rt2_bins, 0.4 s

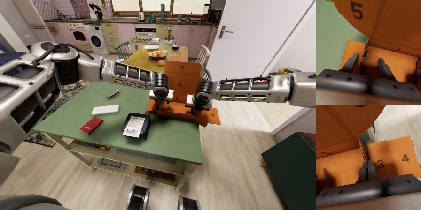R 558 -101 17, 43 -3 -90, -6 -100 0, 2. L 568 80 42, 52 3 -85, 0 -100 -4, 60. Base. Camera 119 16 430, 72 14 -68, 19 -98 0

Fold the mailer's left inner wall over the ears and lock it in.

0 128 128 128 128 128 128 255 130 107 132 111 155 124 117 128 128 128
